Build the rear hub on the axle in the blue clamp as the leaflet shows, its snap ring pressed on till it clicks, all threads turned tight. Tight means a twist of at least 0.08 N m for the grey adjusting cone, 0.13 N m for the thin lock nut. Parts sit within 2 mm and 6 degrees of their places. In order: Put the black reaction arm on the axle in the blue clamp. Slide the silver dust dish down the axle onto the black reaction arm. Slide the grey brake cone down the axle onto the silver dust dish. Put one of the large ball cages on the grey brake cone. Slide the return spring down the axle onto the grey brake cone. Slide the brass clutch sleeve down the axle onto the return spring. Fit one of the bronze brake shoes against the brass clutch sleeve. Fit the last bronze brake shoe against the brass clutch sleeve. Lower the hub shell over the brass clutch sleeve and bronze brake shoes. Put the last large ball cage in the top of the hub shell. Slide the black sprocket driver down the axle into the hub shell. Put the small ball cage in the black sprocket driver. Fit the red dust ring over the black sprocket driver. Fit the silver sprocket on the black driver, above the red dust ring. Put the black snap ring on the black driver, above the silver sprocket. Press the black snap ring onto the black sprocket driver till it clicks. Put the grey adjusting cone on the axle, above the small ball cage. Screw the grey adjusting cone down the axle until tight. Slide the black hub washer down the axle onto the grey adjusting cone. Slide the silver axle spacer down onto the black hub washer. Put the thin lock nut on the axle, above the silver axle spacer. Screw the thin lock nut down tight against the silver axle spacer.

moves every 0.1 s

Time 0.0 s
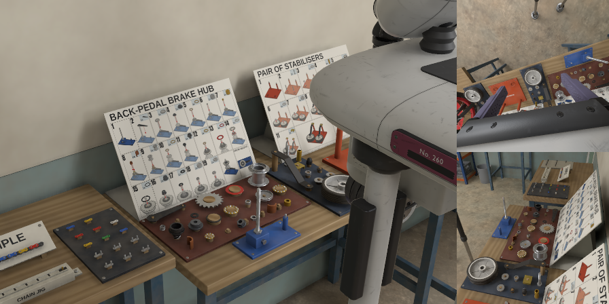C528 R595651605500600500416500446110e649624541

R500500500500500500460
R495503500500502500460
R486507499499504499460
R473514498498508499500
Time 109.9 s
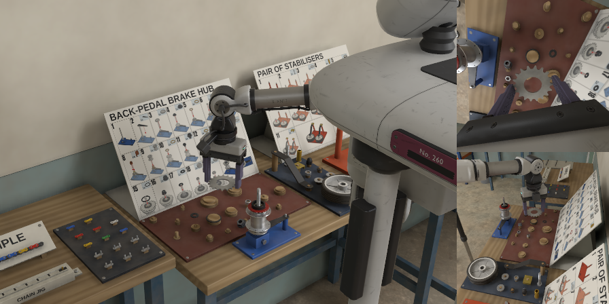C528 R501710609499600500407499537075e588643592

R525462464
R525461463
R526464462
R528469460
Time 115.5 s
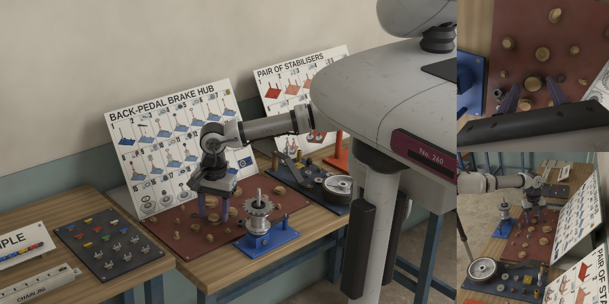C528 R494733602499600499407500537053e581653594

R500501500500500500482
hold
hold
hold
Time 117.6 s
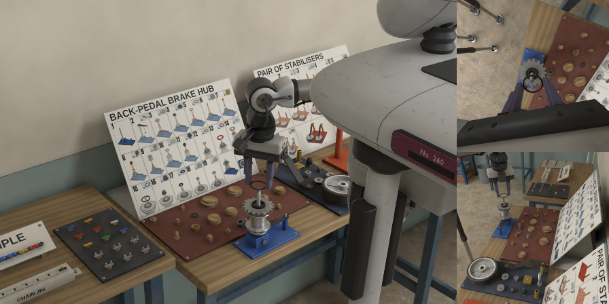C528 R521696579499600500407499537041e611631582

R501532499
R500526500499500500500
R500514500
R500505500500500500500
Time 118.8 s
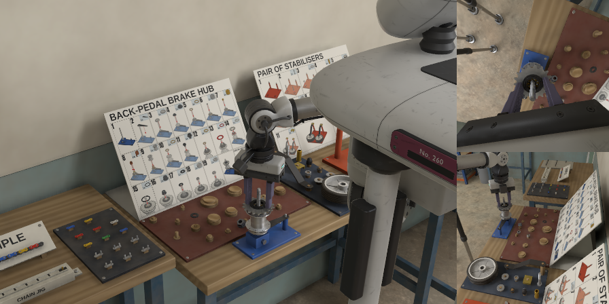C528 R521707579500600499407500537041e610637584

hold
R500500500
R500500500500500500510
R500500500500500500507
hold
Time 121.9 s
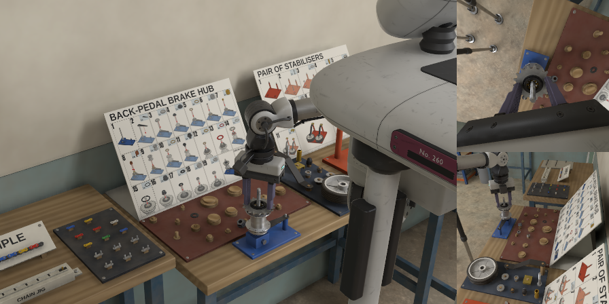C528 R521708579500600500407500537047e610637584

R500500500500500500488
hold
hold
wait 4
R500498500
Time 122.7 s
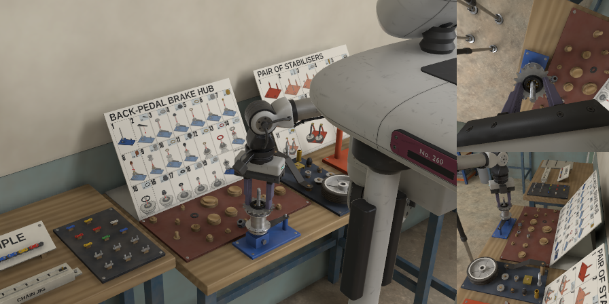C528 R521708579500600500407500537041e610637584

R500497500
hold
hold
hold
R500501500
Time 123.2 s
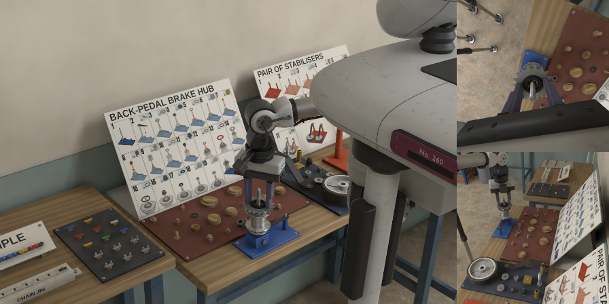C528 R521707579500600500407500537041e610637584

R500502500500500500510
R500501500500500500509
hold
hold
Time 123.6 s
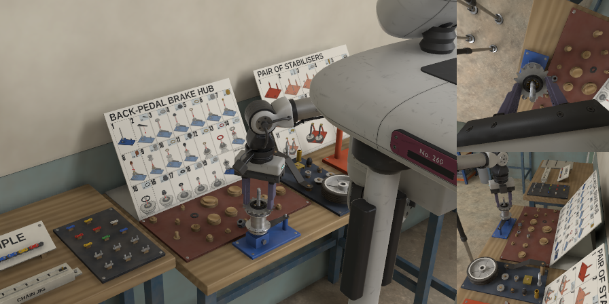C528 R521707579500600500407500537050e610637584

R500499500
R500492500
R500482500
R498468502
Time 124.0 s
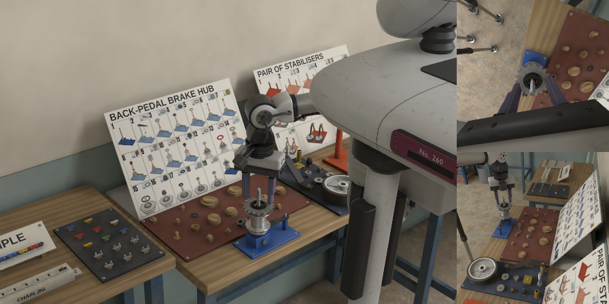C528 R521702579500600500407500537050e610635584

R495460506500499499478
R485468518499494496500
R476486529499488492500
R475511530498485489500
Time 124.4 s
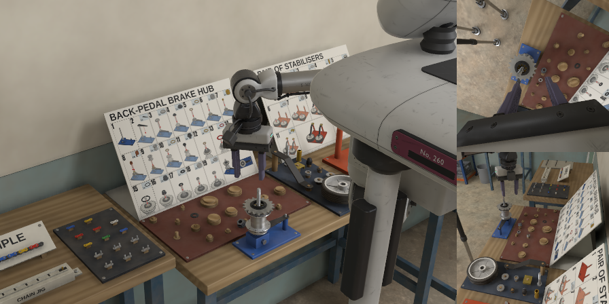C528 R515692587507600499404507526046e602629586

R480531524499485489500
R488544515499485489500
R493549509498486489500
R495551506497487489500
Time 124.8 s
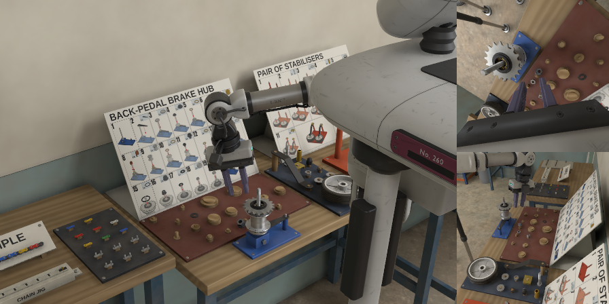C528 R510707593522598498403522508028e586636591

R496549506497488489500
R497538504498490489500
R498525503499493490500
R499513502500496494500
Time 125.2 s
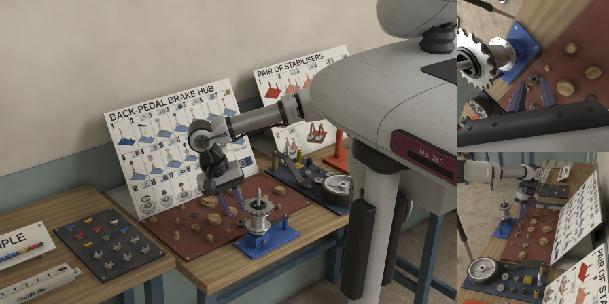C528 R509724595538592498408538493028e573644593

R500505501500499498500
R500500500
hold
hold
hold
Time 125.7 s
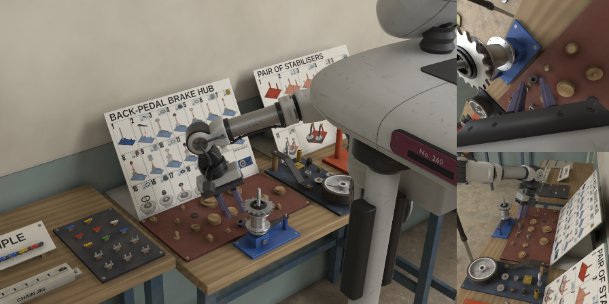C528 R509725595538592498408538493028e572644594

R502506499500501500500
R505512499500502500500
R506515499500502500500
R506514500
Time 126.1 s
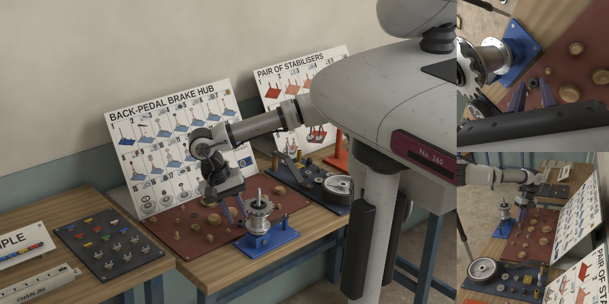C528 R510729594539592497408538494028e573646594

R505511500
R504508500
R502504500
R500502500
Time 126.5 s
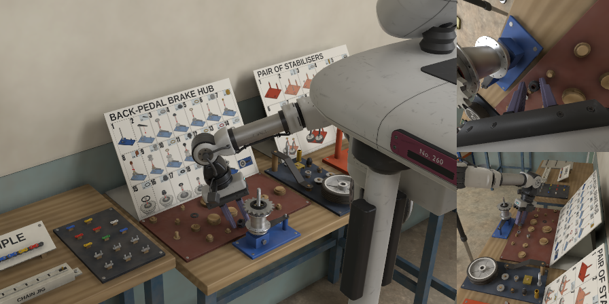C528 R512732594538592497408538495028e574648594

hold
R500500500500500500483
hold
hold
hold
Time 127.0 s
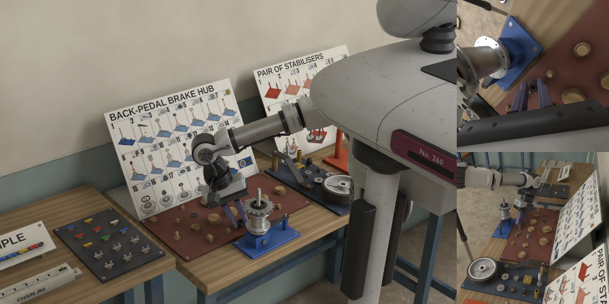C528 R512732594538592497408538495017e574648594

hold
hold
R500497500500500502500
R500493500500500505500
R500487500499500510500
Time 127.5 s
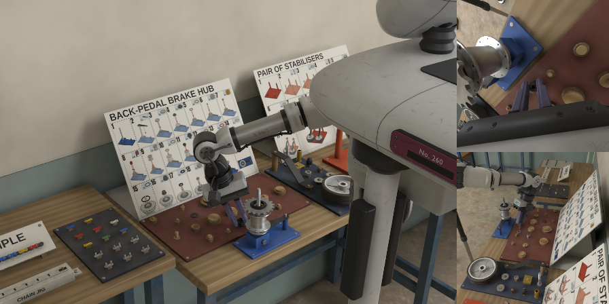C528 R512731594537593498407536495016e576647594

R500481500499500515500
R500476500499500518500
R500475499498500519500
R501471497496500516500
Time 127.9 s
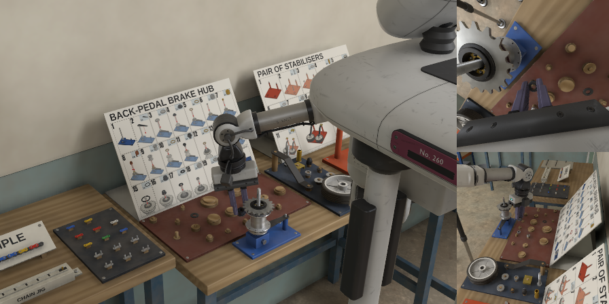C528 R512722594512599496401512494016e592645592

R502465496492500512500
R504458493488498507500
R506452490484497502500
R508451486482497499500
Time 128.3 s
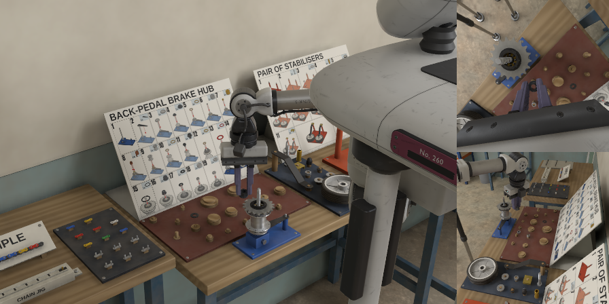C528 R513708592501599485400499492016e601642589

R511455481481497497500
R513467479483497497500
R513482479487497498500
R510494484492498498500
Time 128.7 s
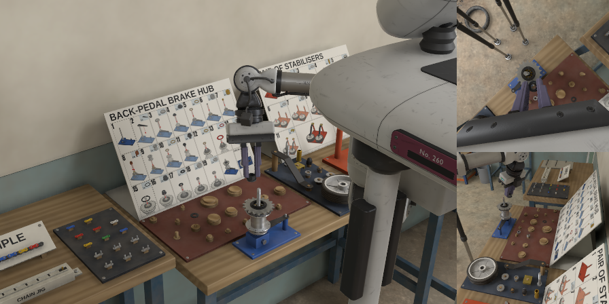C528 R518691585504592462401499488016e603641588

R505499492496499499500
hold
hold
hold
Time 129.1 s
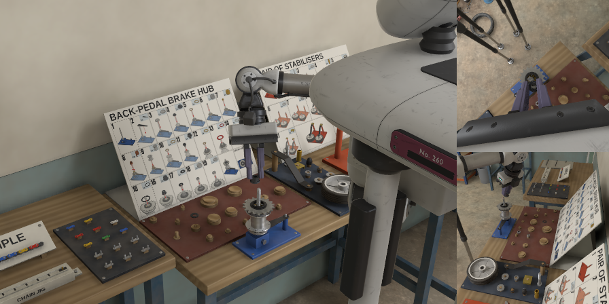C528 R519690582505590457401499487016e604641588

R503501494
R506502488
R506503489
R504505493
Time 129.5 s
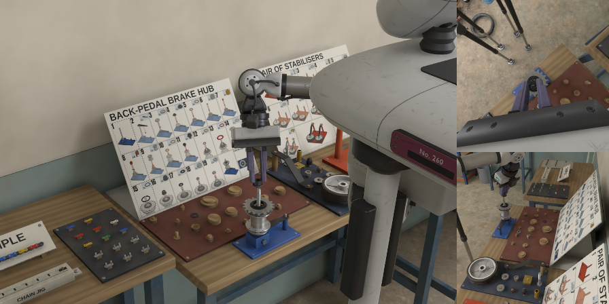C528 R521691578505590457401499487016e606642587

R502506497
R501507499
R500510500
R500515500
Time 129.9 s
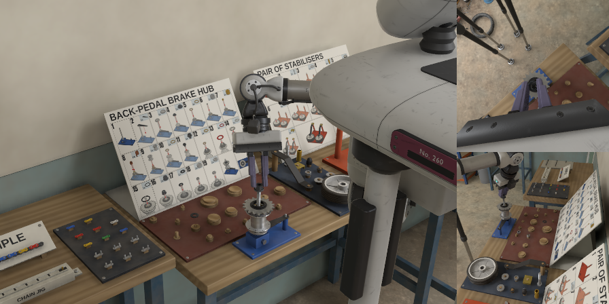C528 R522694577505590457401499487016e607643587

R500521500
R500523500
R500518500501500500500
R500511500
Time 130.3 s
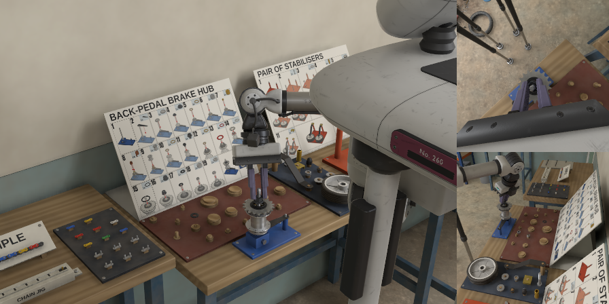C528 R522703577505590457401500487016e607648587

R500505500
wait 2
R500502500500500500510
R500502500500500500508
hold
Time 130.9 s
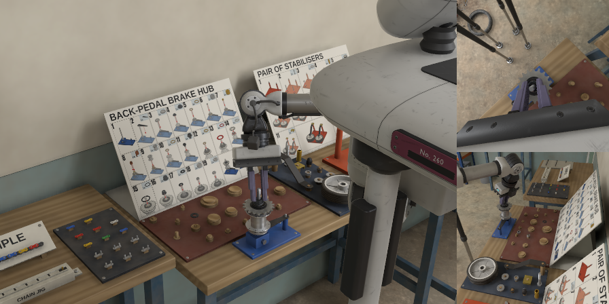C528 R522704577505591458401500487016e607648587

hold
hold
hold
R500499500501500501500
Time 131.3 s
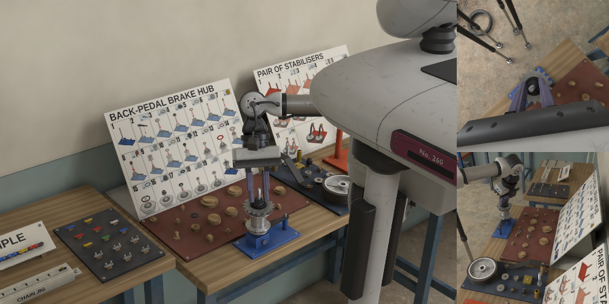C528 R522704577505591458401500487024e607648587

R499500500504500501500
R500500501508500501500
R500500501512500502500
R500500502514500502500
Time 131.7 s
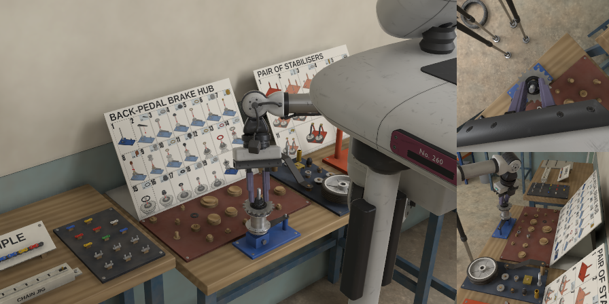C528 R522704578504594467401499487024e608646586

R500501502515500502500
R500501502515500502500
R500500501515500503500
R499500501513500503500
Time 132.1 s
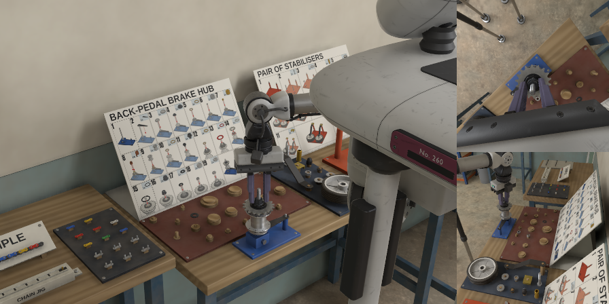C528 R522704578501599486401500487024e610641585

R500500501511500502500
R500501501507500501500
hold
hold
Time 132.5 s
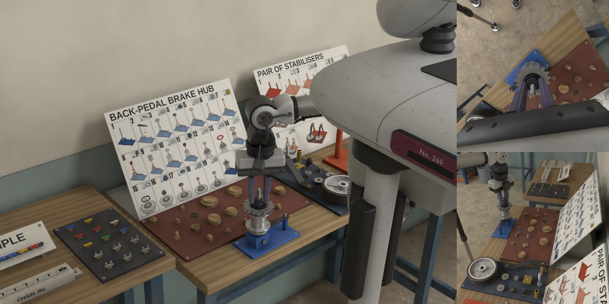C528 R521705579499600499401499487024e611638584

hold
R500500500500500500486
hold
hold
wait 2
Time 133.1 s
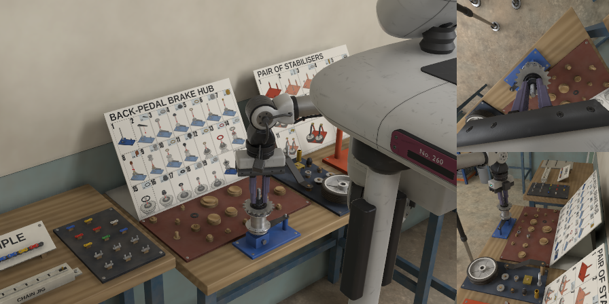C528 R521705579499600499401499487017e611638584

hold
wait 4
R500500500500522500500
R500500500500545500500
R500500501500556499500
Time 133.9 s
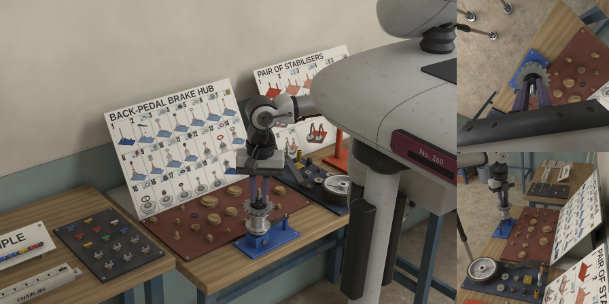C528 R521705579499600499400499507016e611636584

R500500501500556499500
R500500501500556500500
R500500500500556500500
R501500500500556499500
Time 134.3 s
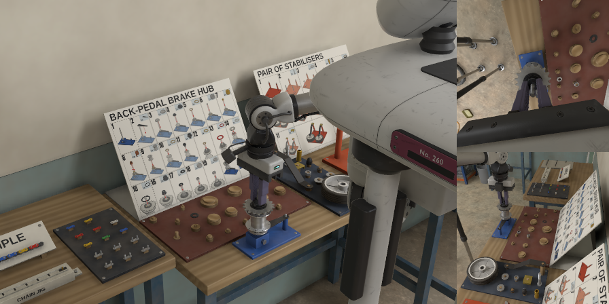C528 R521705579499600499444500583016e610632583

R501500500500556499500
R501500500500556499500
R501500500500556500500
R501500500500556499500
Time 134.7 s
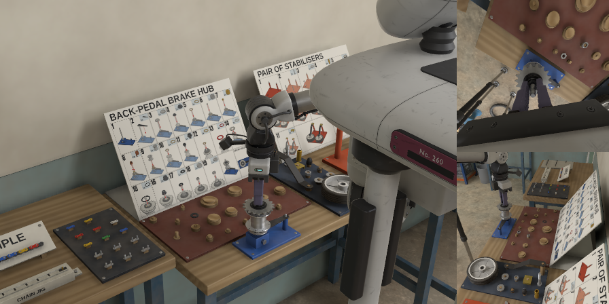C528 R521705579499600499510501599016e609627582

R501500500500556499500e500502501
R501500500500556499500e501507502
R501499500500556500500
R501500500500556500500e498492498
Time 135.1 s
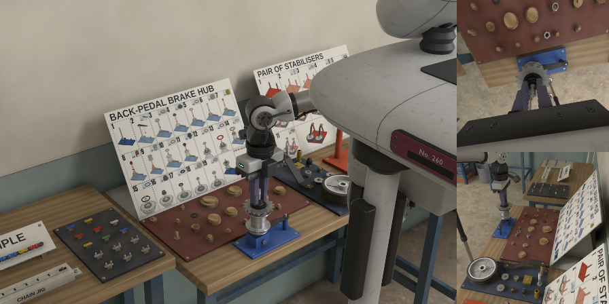C528 R521705579499600500584501554016e609626582

R500500500500557499500e500504502
R500500500499557500500
R500500500499556500500
R500500499500556500500e498494499
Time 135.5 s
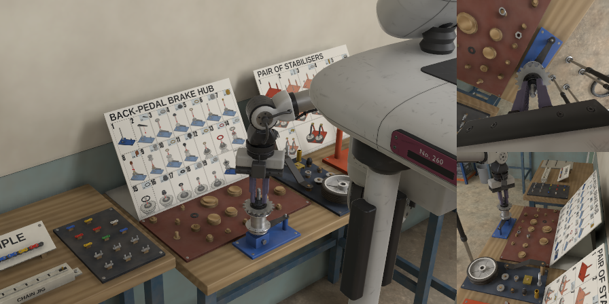C528 R521705579499600499597501476016e609625581

R500500499500556499500e501508503
R500500500500556500500
R500500500500552500500
R500499500500534500500
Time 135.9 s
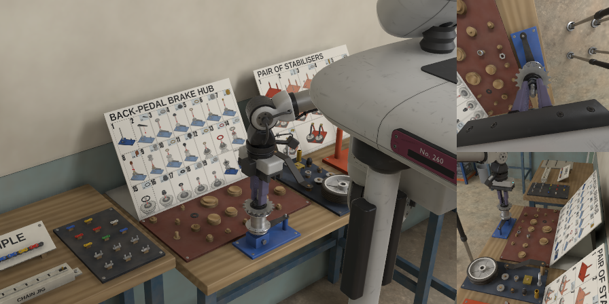C528 R522705579499600500552500415016e609625582

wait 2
R499499500500500500500
hold
R500499500500500500510
R500499500500500500508
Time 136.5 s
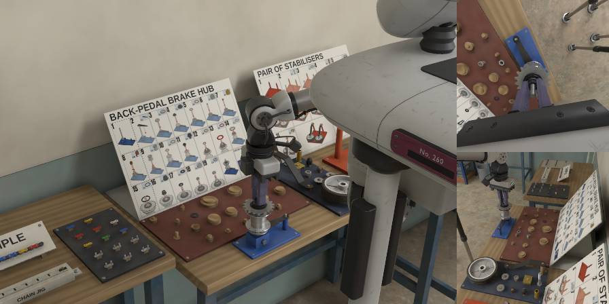C528 R522705579500600500542500409016e609624581

hold
hold
R500500500500496500500
R500501500500478500500
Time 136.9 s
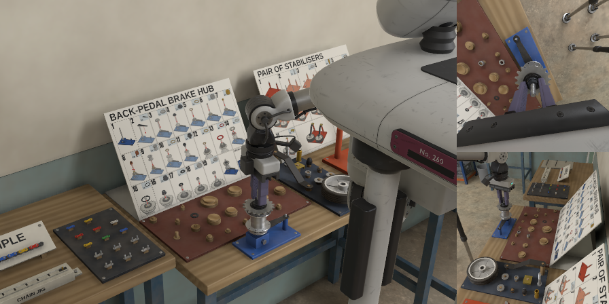C528 R521705579500600500543500410024e609624581

R500501500500457500500e503513503
R500500500500446500500
R500500500500444500500
R500500500500444500500
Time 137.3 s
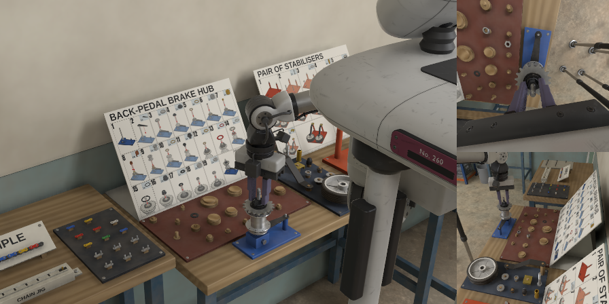C528 R521705579499600500591501458024e610629582

R500500499500444500500
R500500500500444500500e502514503
R500500500500444500500
R500500500500444500500
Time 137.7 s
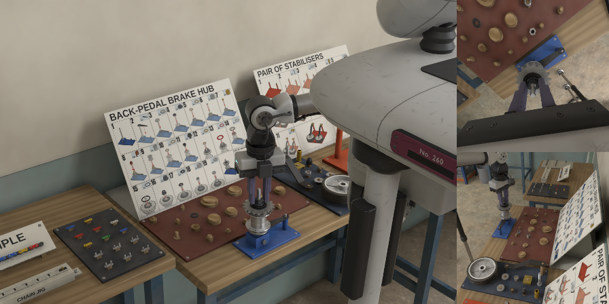C528 R521705579499600500593501536024e610634584

R500500500500443500500
R500501500500443500500
R500501500500444500500
R500500500500444500500
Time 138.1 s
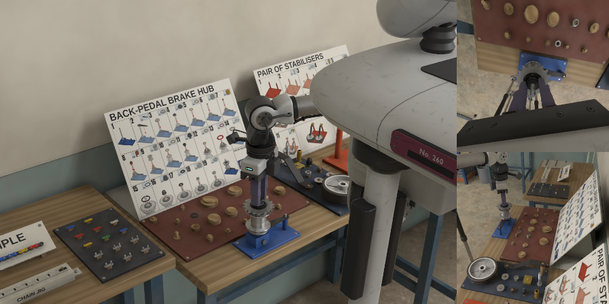C528 R522705579500600500548500588024e611638584

R500500500500444500500
R500500500500444500500e501513502
R499500499500444500500
R500500500500443500500
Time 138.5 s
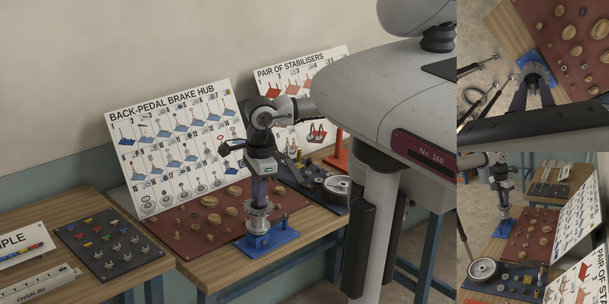C528 R521705579500600500470500595024e611642585

R500500500500443500500
R500500500499444500500
R500500500499444500500
R500500500500444500500
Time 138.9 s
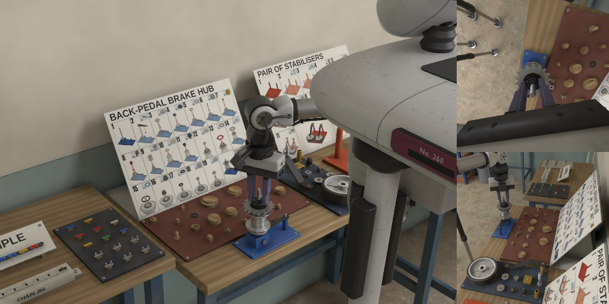C528 R521705579500600499410500544024e611645585

R500500500500444501500
R500500499500444500500
R500500500500444500500e499510501
R500500500500443500500
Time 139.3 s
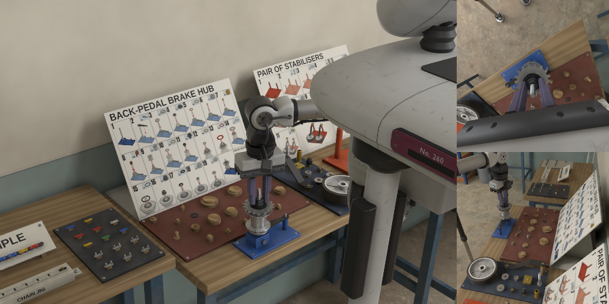C528 R521705579499600500410499457024e611647585

R500500500500447500500
R500500500500466500500
R500500500500487500500
hold
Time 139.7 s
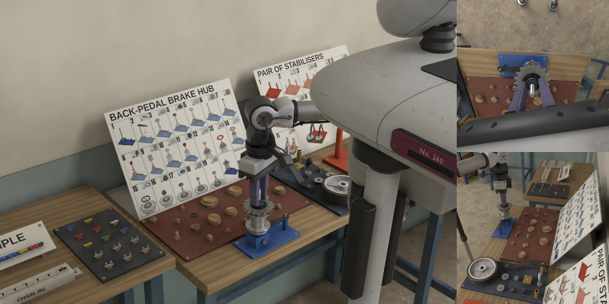C528 R521705579499600499442499419024e611649585

R500500500500500500486
hold
hold
hold
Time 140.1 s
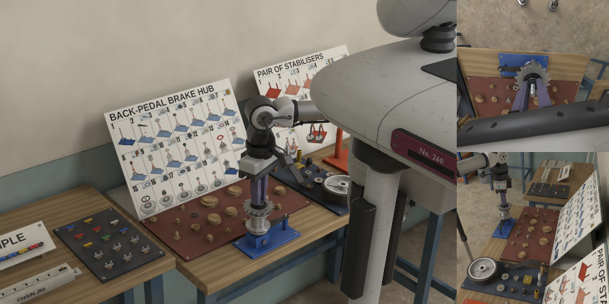C528 R522705579499600500442499419016e611649585

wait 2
R500500500500504500500
R500500500500523500500
R499500500500543500500
R499500499500554500500
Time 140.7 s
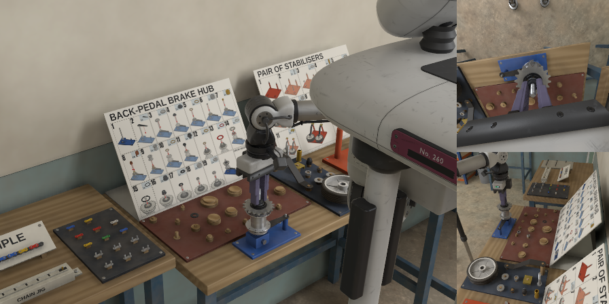C528 R522705579499600500426499433016e611648585

R500500500500556500500
R500500500500556500500
R500500500500557500500
R500500500500557500500
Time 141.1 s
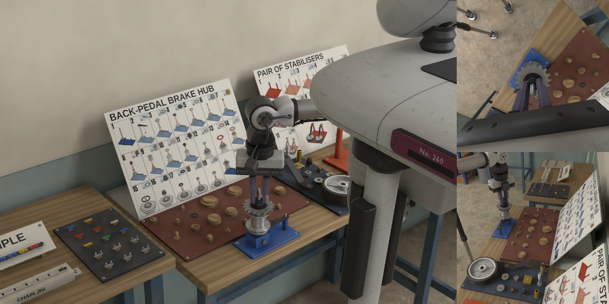C528 R521705579499600500401499516016e611645585

R500500500500557500500e499495499
R500500500500556500500
R500500500500557500500
R500500500500557499500
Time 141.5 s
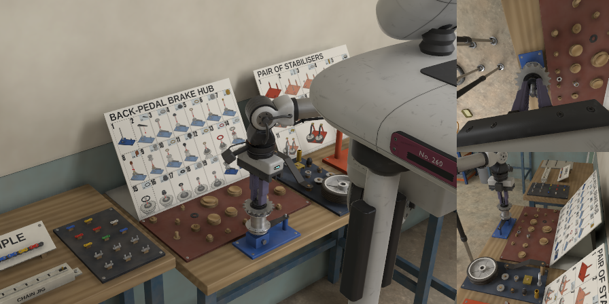C528 R521705579499600500444500583016e611642585

R500500500500557499500e499495501
R500500500500556500500
R500500500500556500500
R500500500500557500500
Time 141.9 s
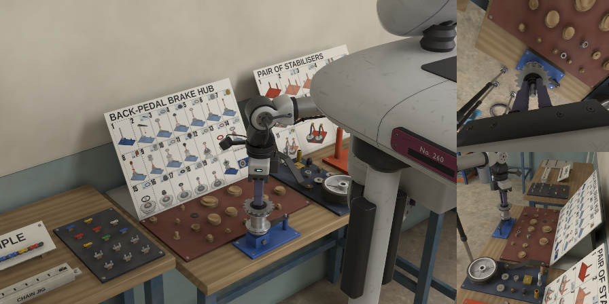C528 R521705579499600500521500598016e611640585

R500500500500557500500
R500500500500557500500
R500500500500556500500
R500500500500556500500
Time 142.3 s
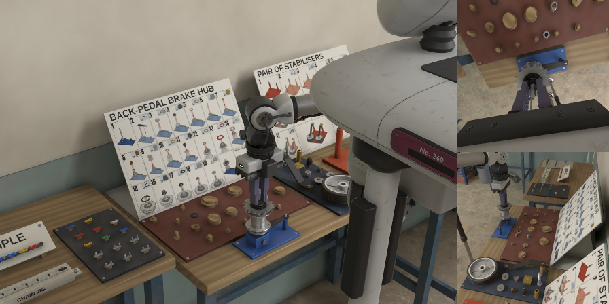C528 R521705579499600500585501552016e611636584

R500500500500557500500
R500500500500557500500
R500500500500557500500
R500500500500557500500
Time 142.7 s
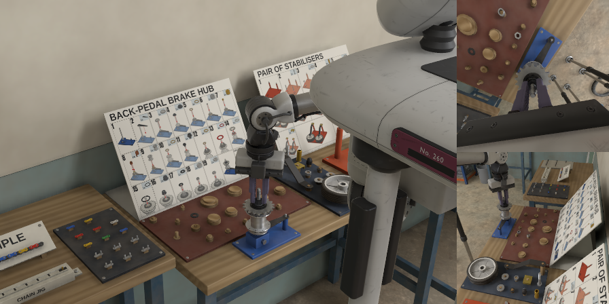C528 R521705579499600500597501474016e610631583

R500500500500556500500
R500500500500556500500
R500500500499553500500
R500500500499535500500
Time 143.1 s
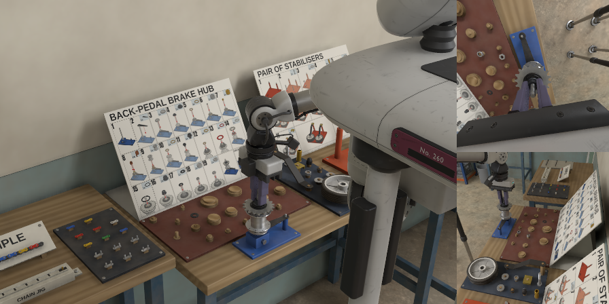C528 R521705579499600500550500413016e609625582

hold
R500500500500502500500
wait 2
R500500500500500500510
R500500500500500500508e500504500
